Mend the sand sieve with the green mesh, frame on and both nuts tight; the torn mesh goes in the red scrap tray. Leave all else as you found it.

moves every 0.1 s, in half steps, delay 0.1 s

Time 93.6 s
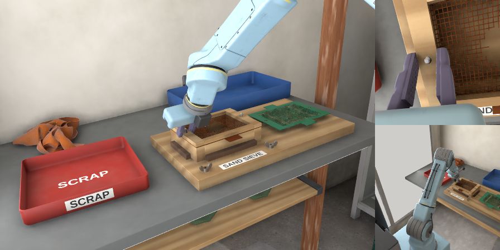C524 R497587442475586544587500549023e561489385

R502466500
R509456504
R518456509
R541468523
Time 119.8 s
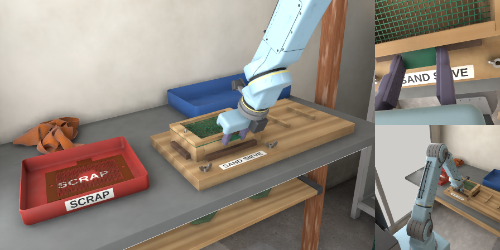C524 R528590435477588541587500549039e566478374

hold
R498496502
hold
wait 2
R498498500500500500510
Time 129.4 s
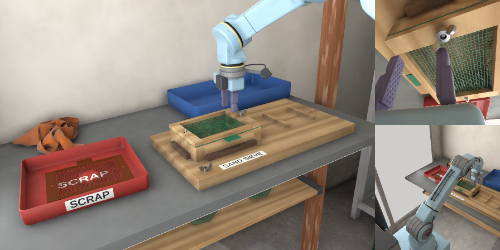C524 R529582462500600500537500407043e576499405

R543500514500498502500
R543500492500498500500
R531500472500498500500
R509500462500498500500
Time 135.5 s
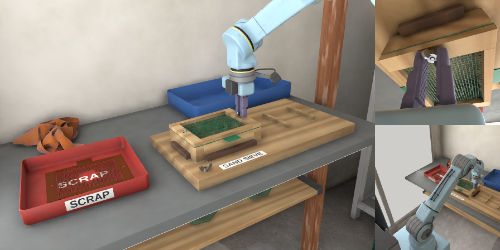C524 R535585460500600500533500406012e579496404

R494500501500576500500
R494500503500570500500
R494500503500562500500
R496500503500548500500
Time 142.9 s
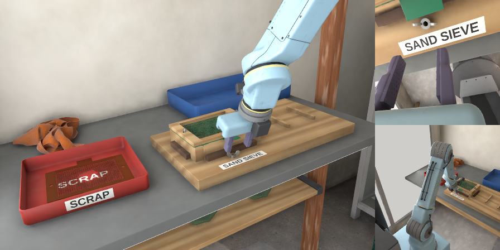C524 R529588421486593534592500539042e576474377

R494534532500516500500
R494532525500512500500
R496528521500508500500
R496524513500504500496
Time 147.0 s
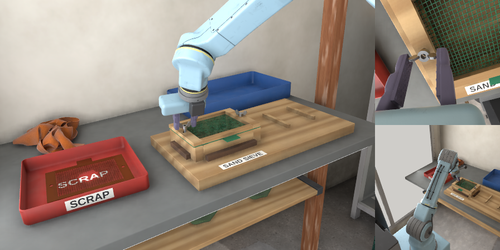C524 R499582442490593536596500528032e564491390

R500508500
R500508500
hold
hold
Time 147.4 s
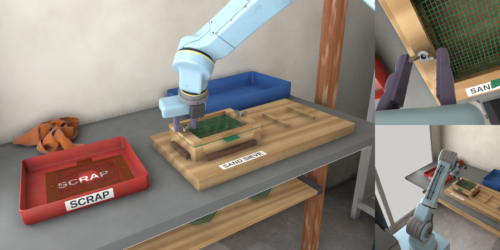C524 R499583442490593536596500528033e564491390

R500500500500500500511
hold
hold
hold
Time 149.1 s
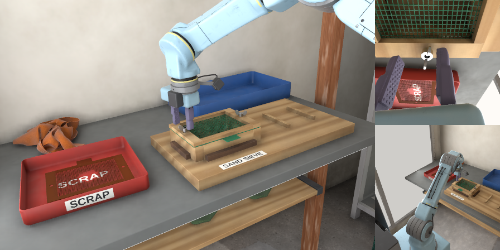C524 R497582439501600500564500423044e558500394

hold
R500502500502500500500
R500500500
R500500500500500500500
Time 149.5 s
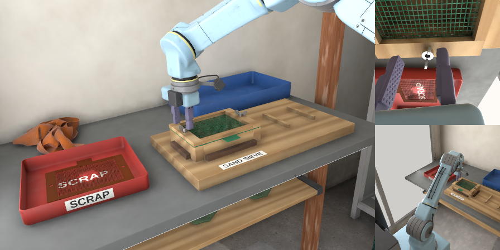C524 R497582439500600500562500422044e558500394

hold
R498500502
R492498501
R477500494
R463500488500498500500
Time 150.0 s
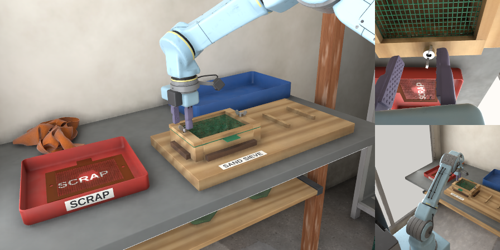C524 R497582439500600500562500422044e558501394

R464502503
R472500525500498500500
R491502538500496500500
R511500541
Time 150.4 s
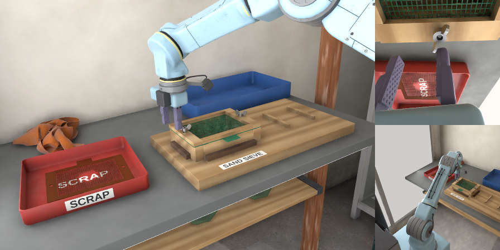C524 R490582440500600500563500423044e553507394

R532500533
R542500519500498500500
R542500494
R530500474500498500500
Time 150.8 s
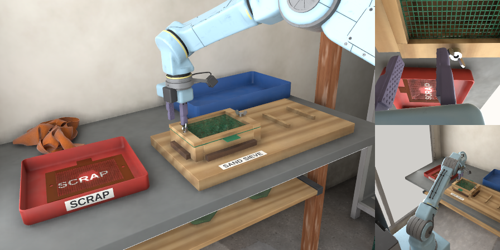C524 R495583447500600500565500424044e556508398

R511500461500498500500
R488500457500498500500
R467500465500496500500
R458500481
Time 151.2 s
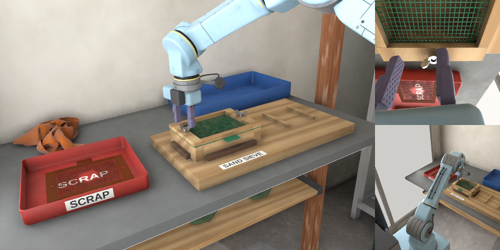C524 R498582440500600500566500425044e559501395

R458502504500498500500
R468502524500498500500
R489500539500498500500
R510500545500498500500
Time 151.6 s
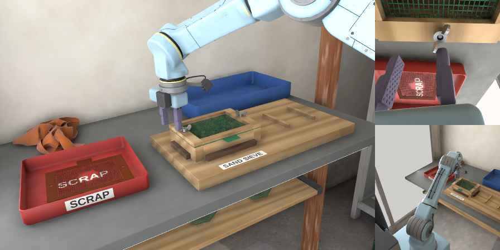C524 R490583440500600500567500426044e553507394

R531500535500498500500
R542502519
R542500496500498500500
R532498476500496500500
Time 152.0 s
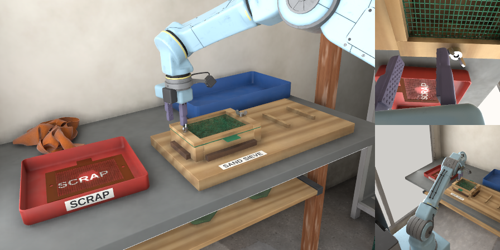C524 R495583447500600500568500427044e555508398

R511500461
R492500457500498500500
R469500465500498500500
R458500479500498500500
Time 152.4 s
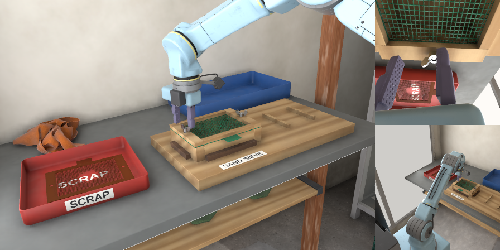C524 R498583441500600500570500428044e559501395

R458502502500498500500
R469502522
R487500539500498500500
R506500544
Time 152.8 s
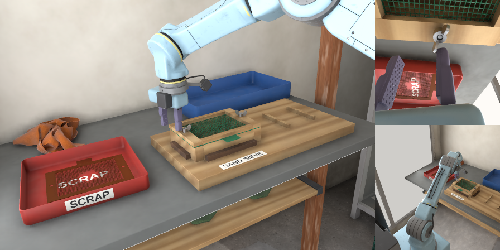C524 R490583439500600500571500429044e553507394

R529500535500498502500
R540502521500496502500
R543500500
R533500478500498500500
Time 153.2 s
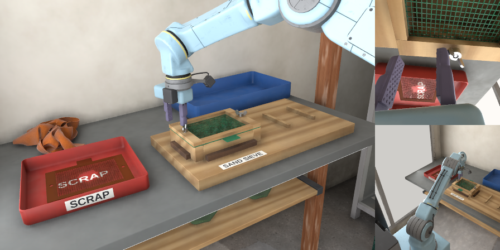C524 R495583447500600500572500431044e556508398

R514500463
R494500456500498498500
R473500462
R459500477500498500500
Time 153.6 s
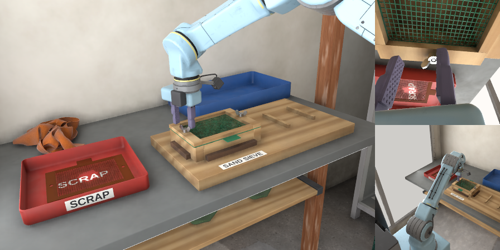C524 R498583440500600500573500432044e559501395

R457502500500498500500
R467500520500496500500
R484500537
R504500546500498500500
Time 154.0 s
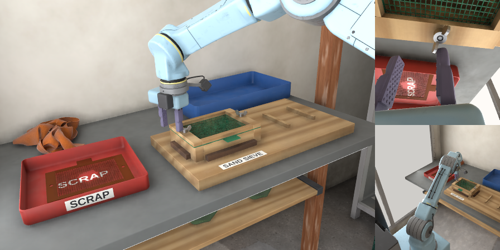C524 R490583439500600500575500433044e553506394

R527502538500498500500
R539502523
R541500501500498500500
R533500480
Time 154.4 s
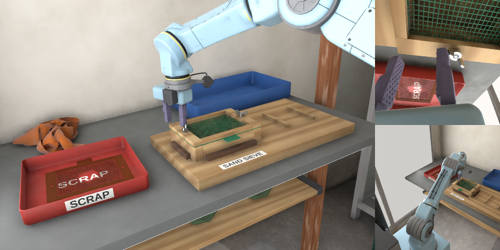C524 R494583447500600500575500434044e555509398

R514498467500498500500
R495500462500496500483
R489508474500498500500
R492512489500500500481
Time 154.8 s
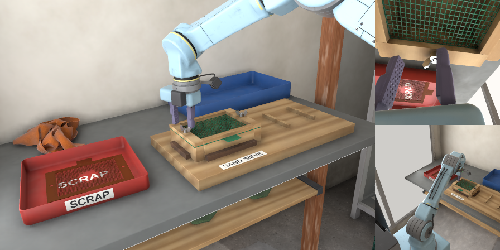C524 R498583441500600500577500436041e559502396

R496510501
R497504505
R497502505
R498502502
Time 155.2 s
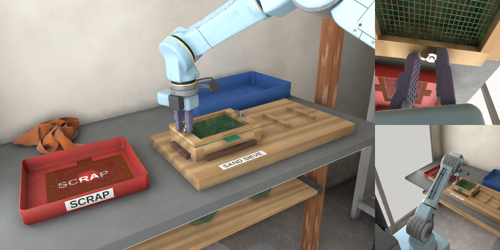C524 R497585440500600500577500436022e558503396

hold
R500500500500500500478
R498500502
hold
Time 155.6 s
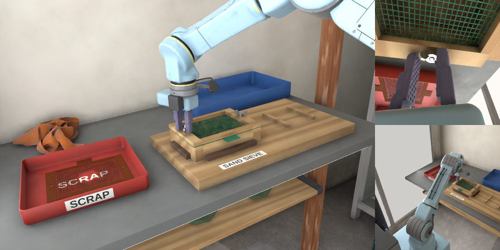C524 R496585440500600500577500436021e558503396

hold
hold
hold
hold
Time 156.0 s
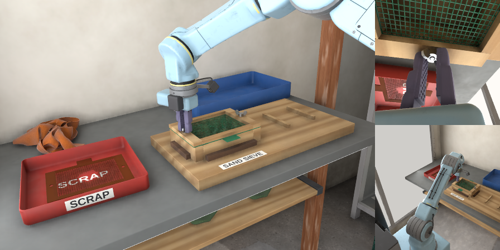C524 R496585440500600500577500436012e557503396

hold
R500500500500518500500
R498500500500538500500
R498500498500558500500
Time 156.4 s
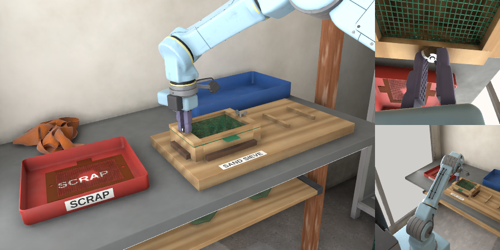C524 R496585440500600500570500429012e557503396

R496500499500572500500
R496500499500578500500
R496500501500578500500
R496500501502570500500
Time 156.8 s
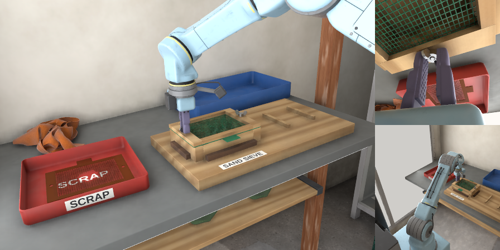C524 R495585439500600500524500403012e555503393

R496500501502560498500
R496500503500550498500
R496500503500540500500
R496500503500536500500
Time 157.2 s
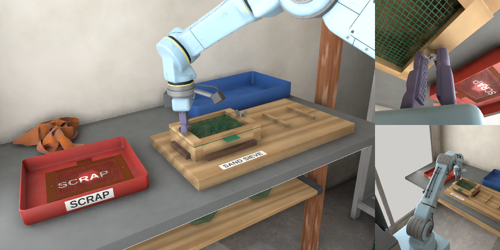C524 R495585439500600499482499402012e552503390

R496500503500534500500
R498500502502528500500
R498500502502518500500
R498500502500514500500
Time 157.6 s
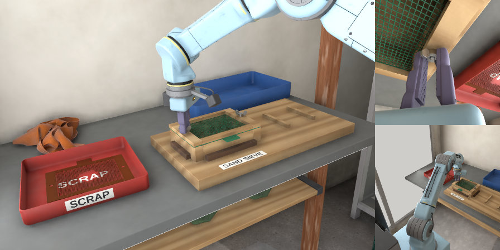C524 R494585439500600500462500408012e551503389

R498500502500514500500
R498500502500512500500
R498500502500512500500
R498500502500514500500
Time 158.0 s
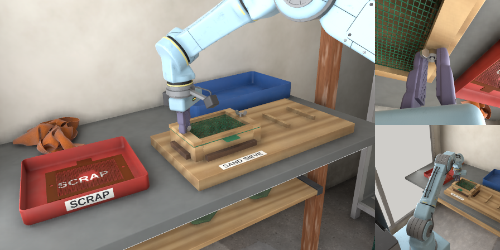C524 R494585440500600500454500411012e550503389

R498500502500514500500
R498500502500514500500
R498500502500514500500
R498500502500514500500
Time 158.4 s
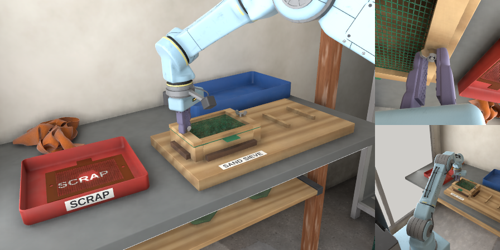C524 R494585440500600500447500415012e549503388

R498500502500514500500
R498500502500514500500
R500500502500514500500
R500500502500514500500
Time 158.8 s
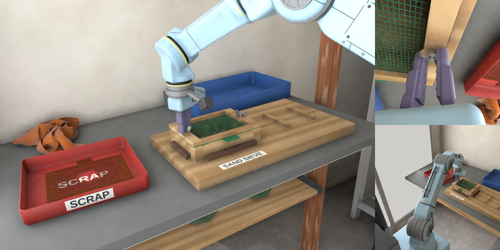C524 R494585440500600500439500421012e549504388

R500500502500514500500
R500500500500496500500
hold
hold
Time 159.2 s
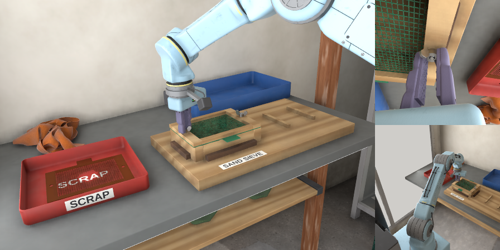C524 R494585440500600500437500422012e549503388

hold
hold
R500500500500500500515
hold
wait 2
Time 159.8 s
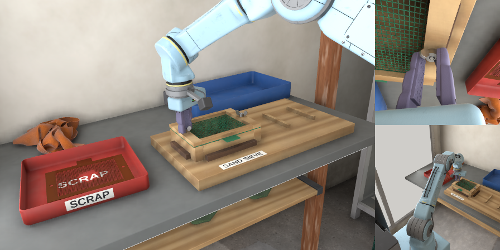C524 R494585440500600500438500422021e549503388

R500500500
hold
R500498498
R497496496
R495484495
R498464498
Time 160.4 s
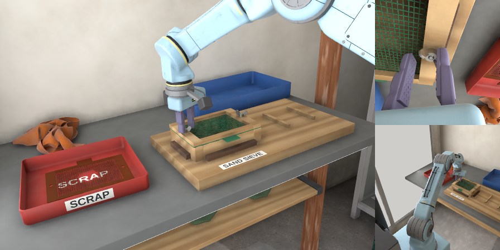C524 R494585439500600500438500422027e549503387

R508446497502494502540
R521440494507482503540
R538442487511466506540
R555446480520448507530
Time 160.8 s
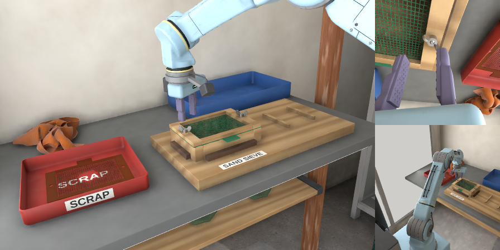C524 R495576439499600501440501420036e552496385

R569450475525436506500
R575452474527434505500
R575454476529434501500
R573454475530434499500
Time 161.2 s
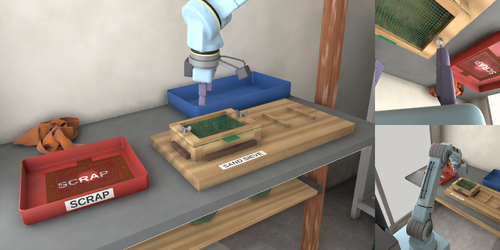C524 R509564433490598517482515403072e568477376

R570456473532436496500
R569458477531442492500
R559464479529450493500
R542474484521466494500
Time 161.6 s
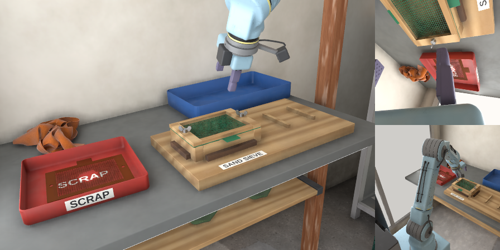C524 R524554428481592533529538412072e585464364

R525486491511480496500
R510494498
hold
hold
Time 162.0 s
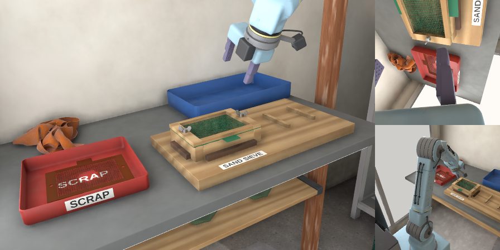C524 R531550425478589540545545423072e592460358

hold
hold
hold
hold
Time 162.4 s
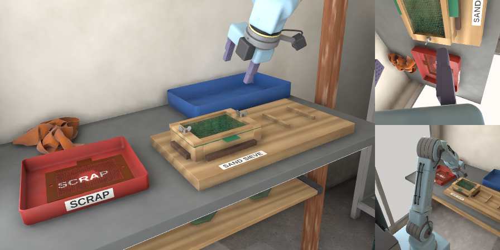C524 R531550426478589539545545423072e592460358

hold
hold
hold
hold
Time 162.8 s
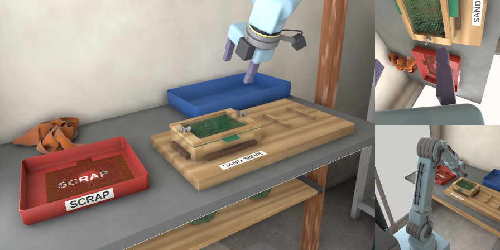C524 R531550426478589539545545423072e592460358

done
